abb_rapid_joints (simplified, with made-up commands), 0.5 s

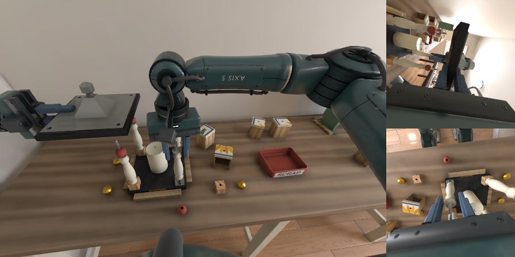R joints 101 17 -90 101 -78 90 -102, 392 -1 152, -1 0 -100, -11 99 1, 37. L joints 107 68 -120 86 11 76 -14, 464 246 249, -1 -100 -1, 0 -1 100, 16. Torso joints 318. Base. Head -7 39. Camera 115 -10 457, 77 -9 -63, -12 -99 0
T_ROB_R: MoveAbsJ [101.5,16.7,-90.4,101.4,-78.3,90.4,-101.6], v10, fine, tool0;
T_ROB_R: g_MoveTo 36.5;
T_ROB_L: MoveAbsJ [106.9,68.2,-120.4,85.9,10.6,75.7,-14.3], v10, fine, tool0;
T_ROB_L: g_MoveTo 15.8;
Set_torso [317.6];
Set_base [0.0,0.0,0.0];
Set_head [-7.0,39.0];

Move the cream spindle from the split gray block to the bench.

T_ROB_R: MoveAbsJ [101.1,16.7,-90.7,101.6,-78.8,90.0,-101.4], v10, fine, tool0;
T_ROB_R: g_MoveTo 18.5;
T_ROB_L: MoveAbsJ [106.8,68.2,-120.4,86.0,10.9,75.8,-14.5], v10, fine, tool0;
T_ROB_L: g_MoveTo 11.6;
Set_base [-0.1,-0.1,0.0];
Set_head [-6.9,38.9];
